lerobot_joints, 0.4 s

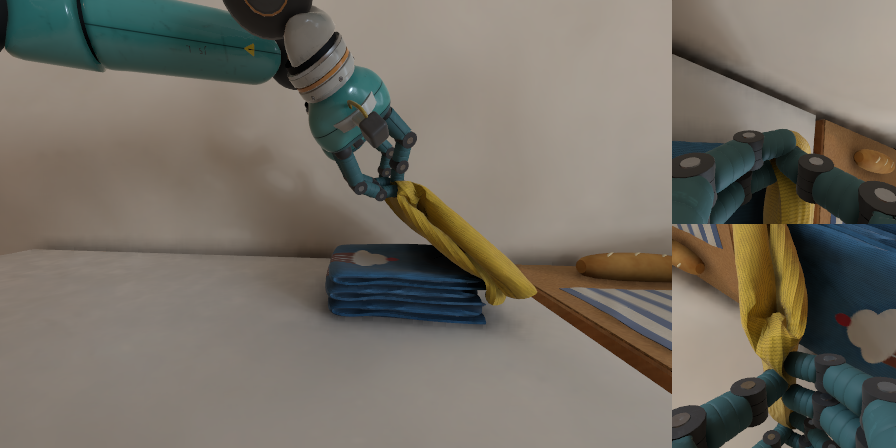R joints 139 29 -99 96 75 -102 -15, 556 -29 980, 61 -49 -63, -6 76 -64, 0, tips 0 -6 143, 12 8 145, -12 6 145. L joints 113 50 -74 87 -105 46 -4, 681 -22 978, 55 -51 -66, 6 -76 64, 0, tips 0 4 143, 12 -1 143, -12 -9 147. Torso joints 392. Base. Head 6 9. Camera 189 9 976, 98 10 -15, 10 -100 0
{"right_j1.pos": 138.8, "right_j2.pos": 28.7, "right_j3.pos": -98.9, "right_j4.pos": 95.9, "right_j5.pos": 74.6, "right_j6.pos": -101.9, "right_j7.pos": -15.4, "right_grip.pos": 0, "right_thumb_x.pos": 0.0, "right_thumb_y.pos": -6.3, "right_thumb_z.pos": 143.5, "right_index_x.pos": 11.5, "right_index_y.pos": 7.7, "right_index_z.pos": 145.3, "right_middle_x.pos": -11.5, "right_middle_y.pos": 6.1, "right_middle_z.pos": 145.3, "left_j1.pos": 112.5, "left_j2.pos": 50.5, "left_j3.pos": -73.8, "left_j4.pos": 87.4, "left_j5.pos": -104.6, "left_j6.pos": 45.9, "left_j7.pos": -4.1, "left_grip.pos": 0, "left_thumb_x.pos": 0.0, "left_thumb_y.pos": 3.9, "left_thumb_z.pos": 142.8, "left_index_x.pos": 11.5, "left_index_y.pos": -1.2, "left_index_z.pos": 143.5, "left_middle_x.pos": -11.5, "left_middle_y.pos": -9.2, "left_middle_z.pos": 146.6, "t1.pos": 391.5, "forward.pos": 0.0, "left.pos": 0.0, "turn_left.pos": 0.0, "pan.pos": 5.6, "tilt.pos": 8.5}

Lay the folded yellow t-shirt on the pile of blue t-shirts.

{"right_j1.pos": 138.1, "right_j2.pos": 26.5, "right_j3.pos": -99.4, "right_j4.pos": 94.3, "right_j5.pos": 74.2, "right_j6.pos": -102.4, "right_j7.pos": -15.2, "right_grip.pos": 0, "right_thumb_x.pos": 0.0, "right_thumb_y.pos": 3.0, "right_thumb_z.pos": 139.1, "right_index_x.pos": 11.5, "right_index_y.pos": -0.9, "right_index_z.pos": 141.5, "right_middle_x.pos": -11.5, "right_middle_y.pos": -1.3, "right_middle_z.pos": 142.1, "left_j1.pos": 111.2, "left_j2.pos": 51.6, "left_j3.pos": -73.8, "left_j4.pos": 88.5, "left_j5.pos": -105.2, "left_j6.pos": 44.7, "left_j7.pos": -4.0, "left_grip.pos": 0, "left_thumb_x.pos": 0.0, "left_thumb_y.pos": -4.6, "left_thumb_z.pos": 138.7, "left_index_x.pos": 11.5, "left_index_y.pos": 1.8, "left_index_z.pos": 141.8, "left_middle_x.pos": -11.5, "left_middle_y.pos": 3.3, "left_middle_z.pos": 141.4, "t1.pos": 391.6, "forward.pos": 0.0, "left.pos": -0.2, "turn_left.pos": 0.0, "pan.pos": 5.6, "tilt.pos": 8.6}
